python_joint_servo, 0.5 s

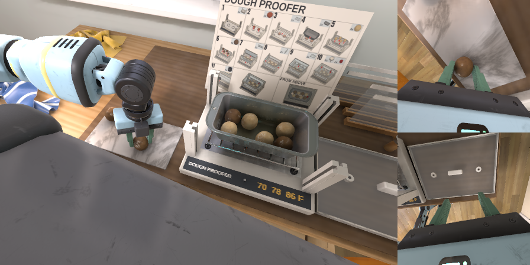R joints 108 77 -68 114 93 -100 26, 432 -412 214, 10 2 -100, 18 -98 0, 66. L joints 112 61 -106 128 83 -89 113, 347 295 44, -16 16 -97, 69 -69 -22, 42. Torso joints 426. Base. Head 24 57. Camera 168 28 502, 50 22 -84, 40 -91 0
right.servo_j([1.879, 1.351, -1.179, 1.992, 1.618, -1.743, 0.456])
right.gripper.move(0.066)
left.servo_j([1.954, 1.064, -1.842, 2.231, 1.452, -1.548, 1.972])
left.gripper.move(0.042)
torso.move(0.426)
base.move(0.000, 0.000, 0.000)
head.move(0.416, 0.990)

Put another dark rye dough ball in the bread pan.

left.servo_j([2.062, 1.083, -1.739, 2.270, 1.613, -1.673, 1.976])
left.gripper.move(0.037)
head.move(0.415, 0.990)
